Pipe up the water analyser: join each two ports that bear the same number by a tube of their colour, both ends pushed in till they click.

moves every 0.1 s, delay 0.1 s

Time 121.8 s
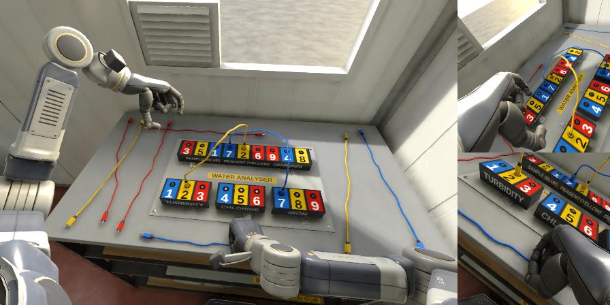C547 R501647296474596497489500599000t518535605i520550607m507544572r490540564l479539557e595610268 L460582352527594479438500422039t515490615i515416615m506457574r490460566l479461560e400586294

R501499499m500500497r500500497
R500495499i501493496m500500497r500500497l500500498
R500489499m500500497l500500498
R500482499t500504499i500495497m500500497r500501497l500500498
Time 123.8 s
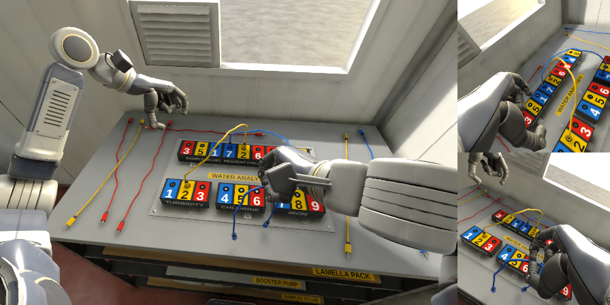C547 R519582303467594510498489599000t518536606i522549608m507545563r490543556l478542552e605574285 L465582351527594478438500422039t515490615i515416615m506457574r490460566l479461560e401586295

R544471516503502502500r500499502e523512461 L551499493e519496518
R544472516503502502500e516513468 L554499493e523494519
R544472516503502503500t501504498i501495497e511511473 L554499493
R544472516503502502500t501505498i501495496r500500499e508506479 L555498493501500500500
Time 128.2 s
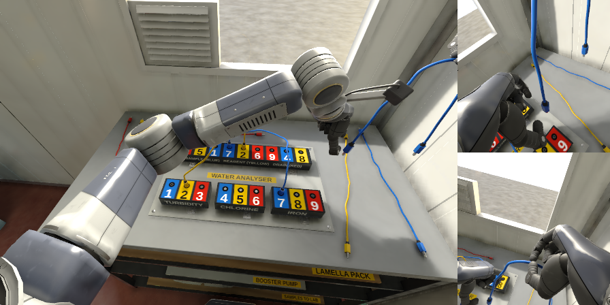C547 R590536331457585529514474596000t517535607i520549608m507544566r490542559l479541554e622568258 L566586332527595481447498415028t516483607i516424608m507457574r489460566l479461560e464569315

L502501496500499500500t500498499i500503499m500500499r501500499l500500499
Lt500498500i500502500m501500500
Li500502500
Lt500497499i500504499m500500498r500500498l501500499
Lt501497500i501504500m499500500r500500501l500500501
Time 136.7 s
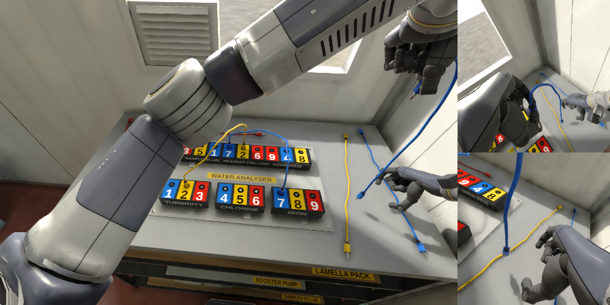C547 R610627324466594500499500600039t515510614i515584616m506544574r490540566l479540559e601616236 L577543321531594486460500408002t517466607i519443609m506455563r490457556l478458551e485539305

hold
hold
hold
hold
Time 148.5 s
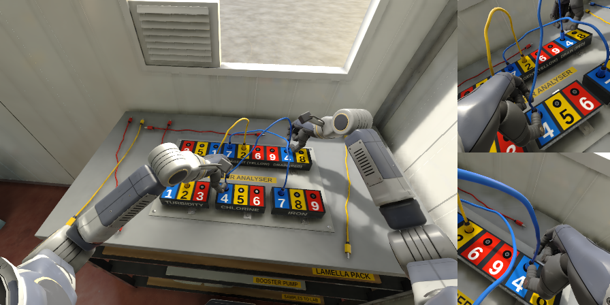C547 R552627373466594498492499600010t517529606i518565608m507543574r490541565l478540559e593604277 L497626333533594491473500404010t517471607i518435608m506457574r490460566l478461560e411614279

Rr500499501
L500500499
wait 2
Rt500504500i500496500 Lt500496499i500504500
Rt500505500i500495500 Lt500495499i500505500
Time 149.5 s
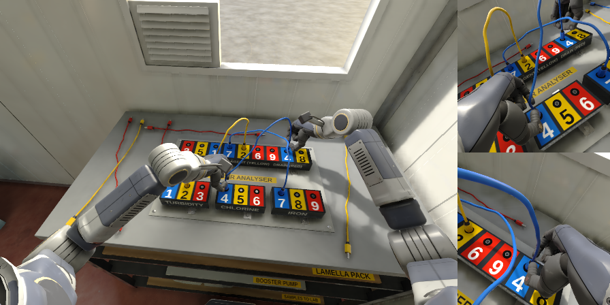C547 R552627373466594498492500600002t517534606i519558608m507544574r490540566l479540559e593604277 L497626333533594491473500404002t517466606i518441608m506457574r490460566l478461560e411614279

Rt500502500i500495500 Lt500498501i500505500
Rt501503500i501495499 Lt500497501i500505500
Rt501504500i501495499 Lt500497500i500505499
Rt500504500i501495499 Lt500496500i501505499
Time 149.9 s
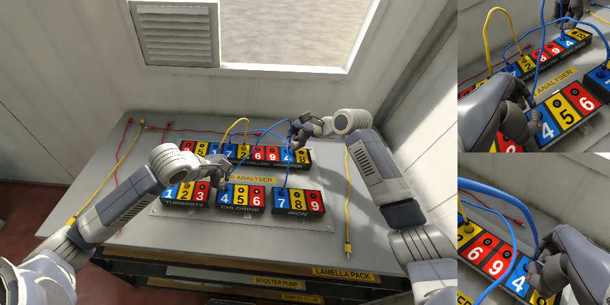C547 R552627373466594498492499600000t518536606i519553608m507544574r490540566l479540559e593604277 L497626333533594491473500404000t518464607i519447608m506457574r490460566l478461560e411614279

Li501505498
Rt500505497i501494496 Lt500500499i500501499
Rt502516490i503484488m500500498r500500498l500500498 Lt501489493i502511492m500500499r500500499l501500499
Rt504525482i506477480m500500497r500500497 Lt503479485i505520484m500500497r500500497l501500497
Rt504527479i506475477m500500497r500500497l500500497 Lt504472479i506525478
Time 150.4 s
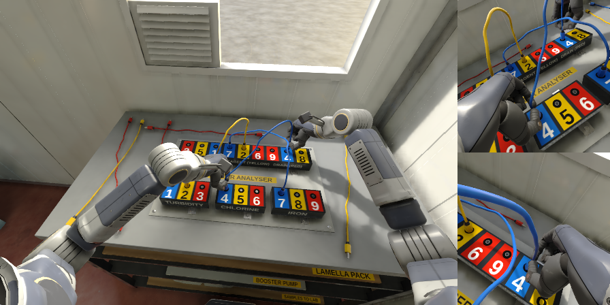C547 R552627373466594498492500600000t518537606i519552608m507544574r490540566l479540559e593604277 L497626333533594491473500404000t518463606i519447608m506456574r490460566l479461560e411614279

Rm500500497r500500497 Lm500500497r500500497l501500497
Rm500500497r500500497l501501498 Lm500500497r500500497l501500498
R500501498m500500497r500500497l501501498 L500501499m500500497l500500498
R500503498t504527479m500500497r500500497l500501498 L500503499m500500497r500500497l500500498
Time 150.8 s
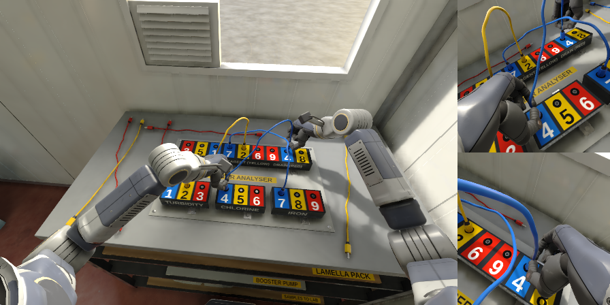C547 R552627373466594498492500600000t518538606i519552608m507544570r490540562l479540556e593604277 L497626333533594491473500404000t518462606i519448608m506456570r490460562l479461556e411614279

R499507498499500500500m500500497l500500498 L500505499m500500497l500500498
R499511499m500500497r500501497l500500498 L500508499m500500497r500499497l500499498
R498515498m500500497l500501498 L501511499m500500497l500499498
R497519498 L502513500t504474481m500500497l500499498
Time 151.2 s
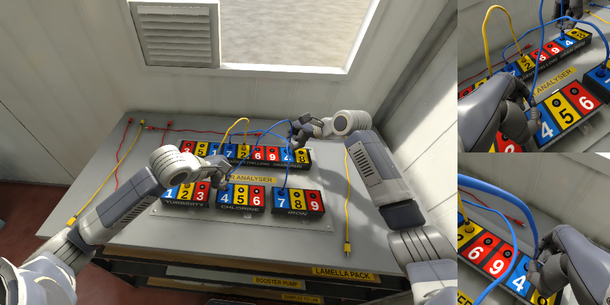C547 R552627374466594498492499600000t518539606i519552608m507544566r490540559l479541553e593605278 L497627333533594491473500404000t518462605i519448607m506456567r491460559l479461554e411615278

R498521500m500501498r499501499l500501498 L502514502i506525480m500499498r499499499
R499522501t504526482i506474480 L501515503t503475483i506525481r499499499l500499499
R501521501r500501499 L499514503m500499499
R501520499t504525483r500501499 L498513502i506525482r500499499l500499499
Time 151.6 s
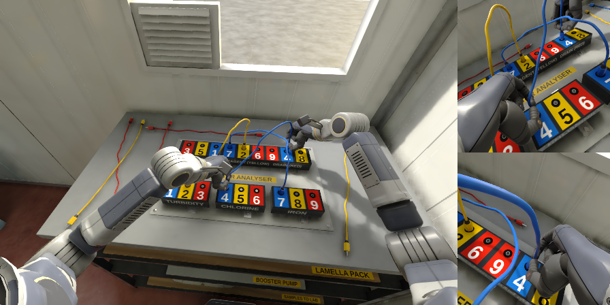C547 R552629375466594500493498600000t518540604i519553606m507545563r490541557l478542551e592606279 L498628335534594492473502404000t519461604i519447606m506456563r490459557l478459552e412616279

R501517497r500502499 L498510500
R501517496 L499510498r500498499
R499516496 L500510497
R498516496 L501510497
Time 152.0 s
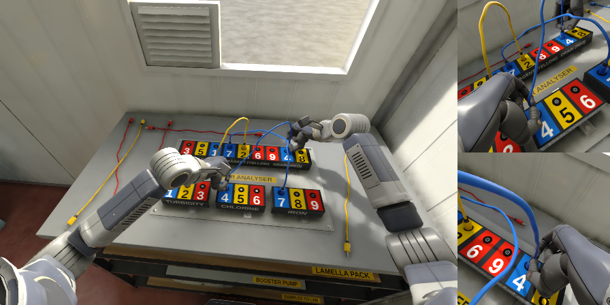C547 R552629374466594499492498600000t518540604i519553606m507545563r490543556l478542550e592606278 L497629334534594492473501404000t519461604i519447606m506455563r490458556l478458551e412616277

L501510498
R499516498 L501509500
hold
hold
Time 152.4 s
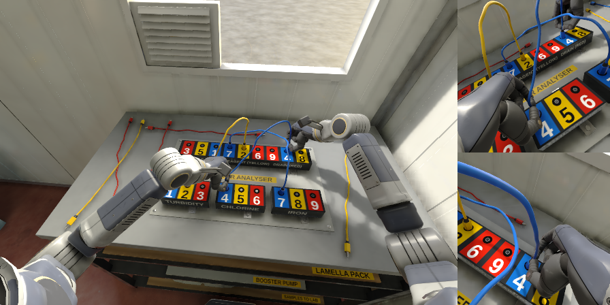C547 R552629374466594499493498600000t518540604i519553606m507545563r490543556l478542550e592606278 L497629334534594492474501404000t519461604i519447606m506455563r490457556l478458551e412616277

hold
hold
hold
hold
R499505498 L501501499
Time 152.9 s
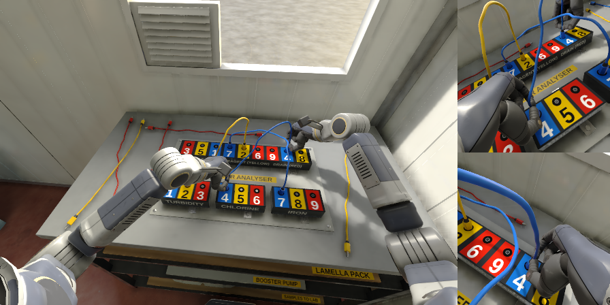C547 R552629374466594499492498600000t518540604i519553606m507545563r490543556l478542550e592606278 L497629335533594492473501404000t519461604i519447606m506455563r490457556l478458551e412616278

R500495499t504525482 L501494499
R500493499i506474479 L501494499
Rt504526480 Lt503475481i506525480
R500499497t504526479 L500499498t504474480
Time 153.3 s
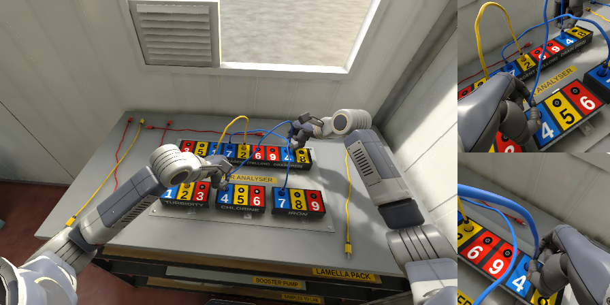C547 R552628373466594497492501600000t518539606i519553608m507545563r490543556l478542550e592605277 L497627333533594490473499404000t518461606i519447608m506455563r490457556l478458551e412615277

R500501498i507474477e502498499 L500502498t504476481i506524480
R501501498 L500502499t503479485i505521484m500499499r500499499
R501501499 Lt502483489i504518488m500499498r500499498l500499499
L501501499t501487493i503514492
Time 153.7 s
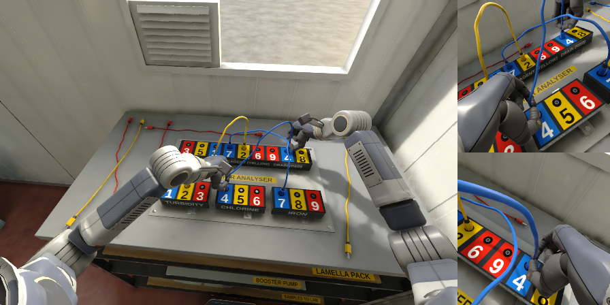C547 R552628373466594497492500600000t518540606i519553608m507545563r490543556l478542550e593605277 L497628333533594491473500404000t518462606i519447608m506454562r490456555l478458551e412616277

Lt501486492i503515491m500501500r500500499
Lt501485491i503516490m500501501r500500501l500500501
R501501499t502516491i503483489m500500502r500499502l500499501 L499501499t501491495i502509494m500501504r500502502
R502501499t499492505i499508504m499500504r500499504l501499503 Lt499503499i499494498m500501506r500501505l501502504
R503500499t496476508i496528507m500497509r500496507l501498508 L498500499t499512502i498484500m500501511r500502507l501502506
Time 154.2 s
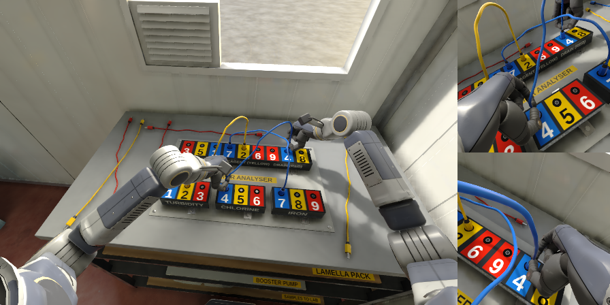C547 R552628373466594497492500600000t518539607i519553608m507545563r490543556l478542551e593605277 L497628333533594491473500404000t518462606i519447608m506455562r490457555l478457550e412616277

R504500499t496472507i495534507m500498508r500498508l500498505 L496499500t499514501i498483500r500502505l501503507e496497501
R503498499m500500507l500499503 L496496501t499512501i498487501r500501503
R502496499t499489501i499509500l500500502 L495493501t499505500i499496501m500500503r500500502l501501503
R503494499t501496500 L493485501t500501500r500500502l500500502
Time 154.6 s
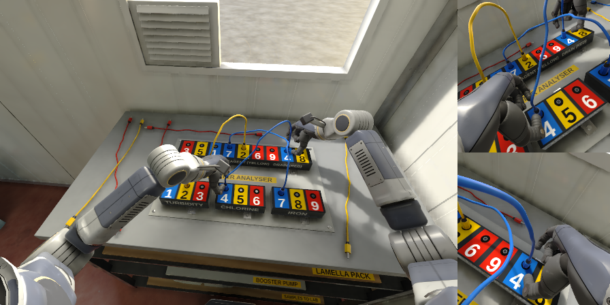C547 R553628373466594497492500600034t514514614i515584616m507543573r490540565l478539557e593604277 L496627334533594491473500404017t517475606i517431607m506456573r490459562l478461558e410615277

R504492499t501498500i501498500r500500501 L491476501i500501500r500500502
R505490500l500500501 L490466501r500500502l500500501
R506487500i500499500 L489457502e492475522
R506484499 L489451503r500501501e492469526
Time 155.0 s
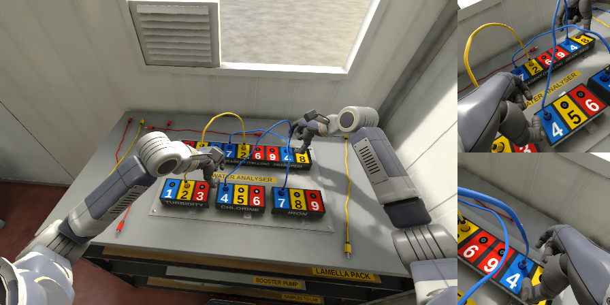C547 R555625373466594497492500600039t515510614i515584616m506544574r490540566l478540559e594603277 L492617334533594491474500404018t517476606i517430608m506457575r490459564l478461559e408610282

R506482499 L489449503r500501501e494467526
R505479499 L487454504501503501500e494470521
R504476499 L484462507501506502500e493475514
R504475499 L479475511502509502500e490485503
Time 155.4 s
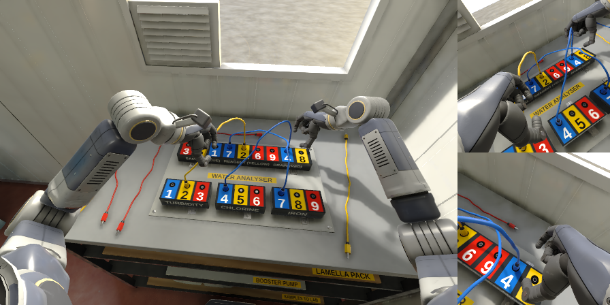C547 R558617373466594497492500600039t515510614i515584616m506544574r490540566l478539559e596599279 L487596336532594491472500404018t517476606i517431608m506457575r490460566l478461560e405597292

R504475500 L474487515503512503500e489492496
R504476500 L469497518504515504500e489497492
R504475499 L467503520505517504500e490499491
R504475499 L467505520505517504500
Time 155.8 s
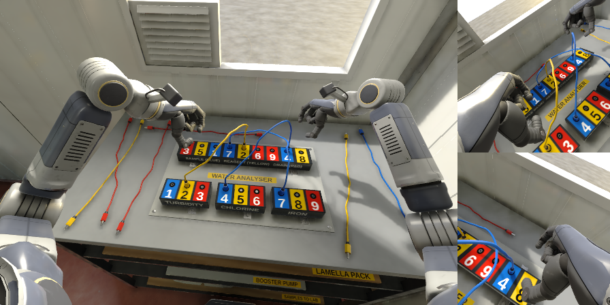C547 R560607374466594497492500600039t515510614i515584616m506544574r490540566l478539559e598594281 L476589343526596490455502411018t517476606i517431608m506457575r490460566l478461560e401591292

R504475499 L467505520505518505500
R504475499 L467506520505518505500
R504476498500499500500 L467506520505518505500
R503479495500498500500 L467505519505518505500
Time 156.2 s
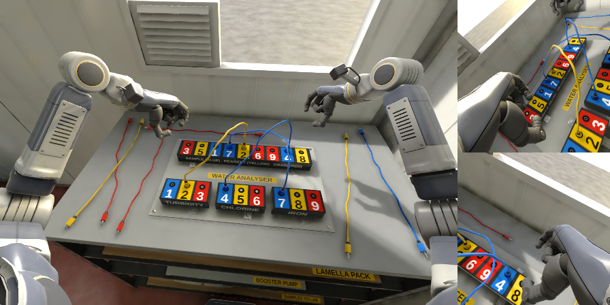C547 R562596374466594497492500600039t515510614i515584616m506544574r490540566l478539559e599588284 L461592352517598491433504426018t517476606i517431608m506457575r490460566l478461560e398590289

R502482492500497500500 L468505519505518505500
R501487486500495500500 L468505520505517506500e499483508
R500491482501494500500 L468505519505517506500
R499494479500493500500e507502492 L470508517505516505500
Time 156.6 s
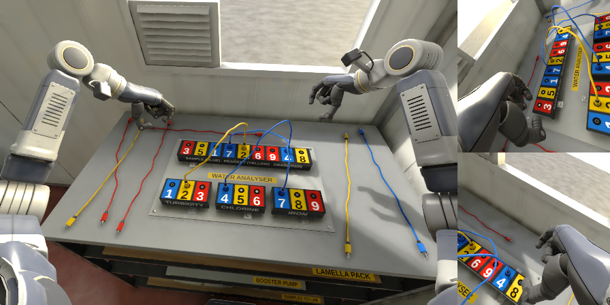C547 R562588370466594495487500599039t515510614i515584616m506544574r490540566l478539559e601584284 L446595361507600494415503447018t517476606i517431608m506457575r490460566l478461560e397585292

R498495477500492501500e507502492 L473514516504514504500
R498496476500491500500 L478522513503510503500
R498497476500491500500 L483529509502507502500
R498496476500491500500 L488537506
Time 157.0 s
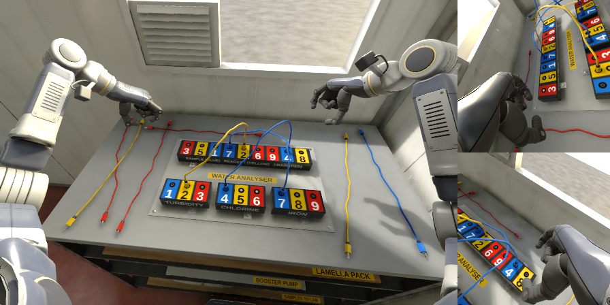C547 R562586361467594492476500597039t515510614i515584616m506544574r490540566l478539559e604586281 L434601369501600499406501466018t517476606i517431608m506457575r490460566l478461560e398581295

R497496476499492500500 L492541504
R498496476499492500500 L493543503
R498496477500492500500 L493542503e504513496
R498496479500492501500 L494538502
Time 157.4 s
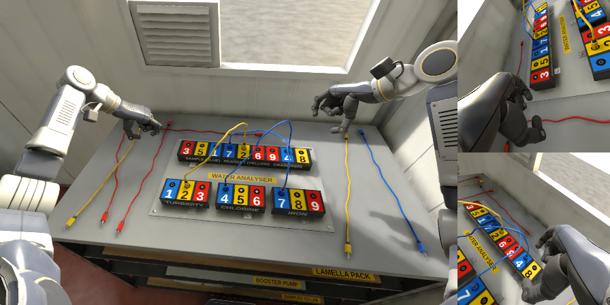C547 R561584350468594488464500593039t515510614i515584616m506544574r490540566l478539559e606588278 L429619372500600499405500469018t517476606i517431608m506457575r490460566l478461560e401588294

R499497482500493501500 L494531502
R499498487500495500500 L496522501
R499498492499497500500 L498514500
R500498495
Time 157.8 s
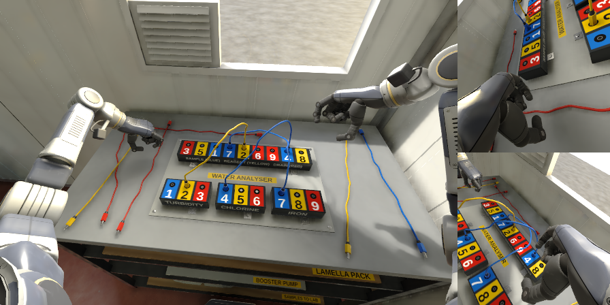C547 R560583343469594485455499589039t515510614i515584616m506544574r490540566l478539559e606590275 L427632373500600499405500468018t517476606i517431608m506457575r490460566l478461560e402592293

L500501499
hold
R500500499
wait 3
L501498499
hold
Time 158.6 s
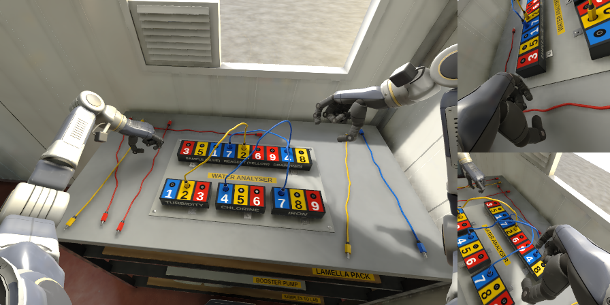C547 R560583342469594484454500589039t515510614i515584616m506544574r490540566l478539559e606589275 L427635373500600500405500468018t517476606i517431608m506457575r490460566l478461560e403592293

hold
L500499499
hold
L500501498t500495500i500505500
L501504495
L503508492i501505500
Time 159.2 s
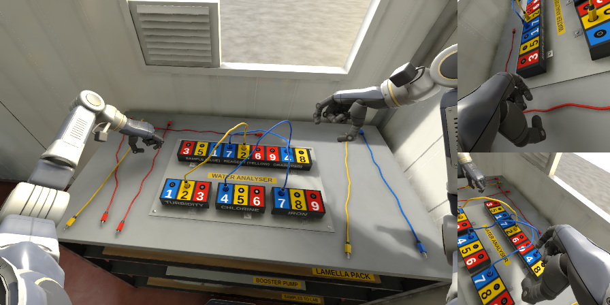C547 R560583342469594484454500589039t515510614i515584616m506544574r490540566l478539559e606589275 L427635373500600500405500468016t517475606i517431608m506457575r490460566l478461560e403592293

L504512489
L504516487t500499500
L504518488t500502500
L503517490t500498498i500505498m500500498r500500499l500500499
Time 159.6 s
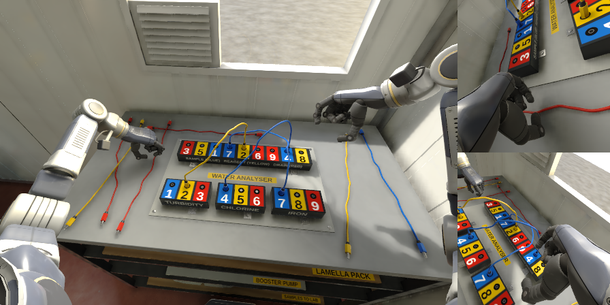C547 R560583342469594484454500589039t515510614i515584616m506544574r490540566l478539559e606589275 L428640369500600500405500468010t517471607i518436608m506457575r490460566l478461560e402597289

L502513493t501499500i499500500m499500500r500500501l501500500
L501509496t501496499i501504499m500500499r500500499l500500499
L500505498t500500501i499498501m500500501r500500501l500500501
L500502499i500498501
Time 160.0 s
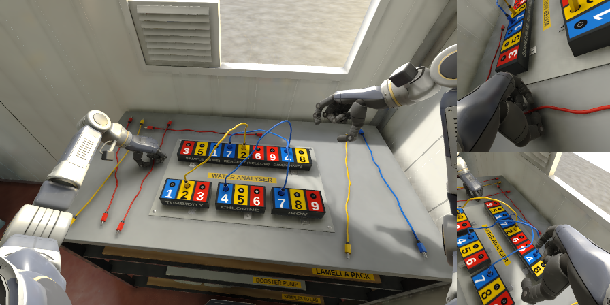C547 R560583342469594484454500589039t515510614i515584616m506544574r490540566l478539559e606589275 L429646366500600500405500468007t518470606i518438607m506457574r490460566l479461559e403601286

hold
L500500499
Le498497501
hold
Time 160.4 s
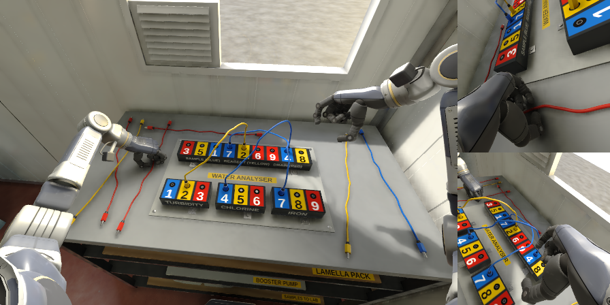C547 R560583342469594484454500589039t515510614i515584616m506544574r490540566l478539559e606589275 L429647366500600500405500468008t517470606i518437607m506457574r490460566l478461560e403602286

Li499498501
hold
Lt500495500i500504501
hold
hold
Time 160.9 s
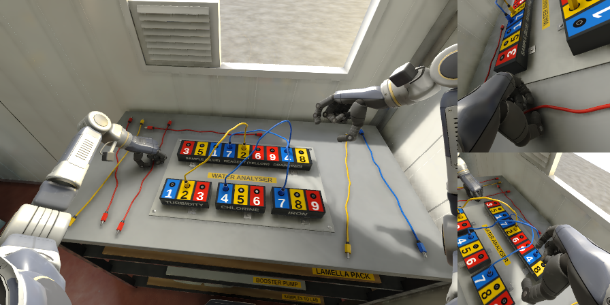C547 R560583342469594484454500589039t515510614i515584616m506544574r490540566l478539559e606589276 L429647366500600500405500468005t517468607i518438608m506457574r490460566l478461560e402601286

Lt500498500i500505500
Li501505500
Lt500499500i501505500
Lt500498500i500505500
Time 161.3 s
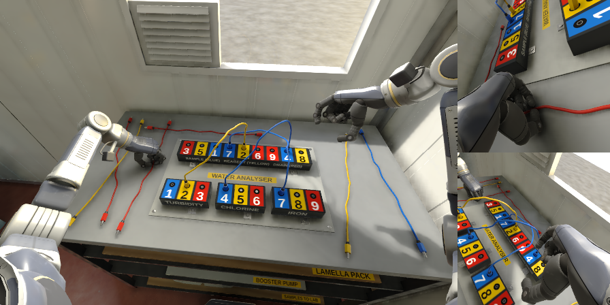C547 R560583342469594484454500589039t515510614i515584616m506544574r490540566l478539559e606589276 L429647366500600500405500468000t517464607i519443608m506457574r490460566l478461560e402601286

Lt500497500i500504500
Lt500497500i500504500
Lt500496500i501504500
Lt500495499i501504499
R500500499 Lt500499499i500501499
Lt500496498i500504498m500500499r500500499l501500499
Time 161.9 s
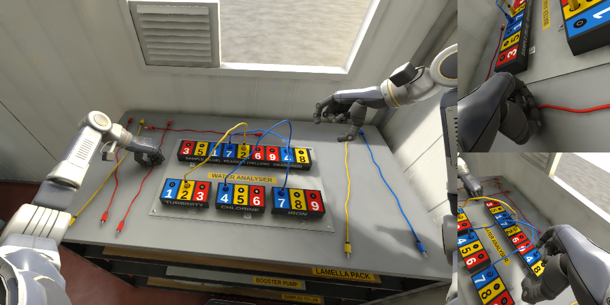C547 R560583342469594484454500589039t515510614i515584616m506544574r490540566l478539559e606589276 L429647366500600500405500468000t518462607i519448608m506457574r490460566l478461560e402601286

Lt501494496i501506496m500500497r500500497l501500497
Lt501492496i502507496
Lm500500497r500500497l501500497
Lm500500497r500500497l501500497
R500499499 Li499507496m500500497r500500497
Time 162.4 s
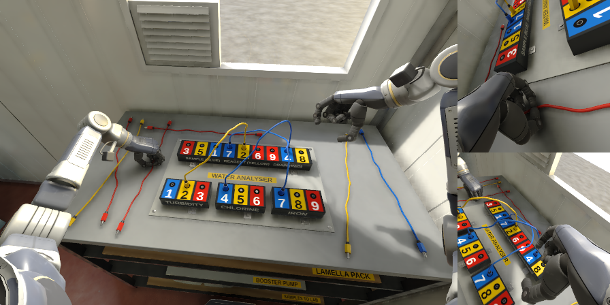C547 R560583342469594484454500589039t515510614i515584616m506544574r490540566l478539559e606589275 L429647366500600500405500468000t519462607i521448608m506457571r490460563l479461557e402601286

L500500499m500500497r500500497l500500498
L500498499m500500497r500500497l500500498
L500494499m500500497l500500498
L500489499m500500497r500499498l500499498
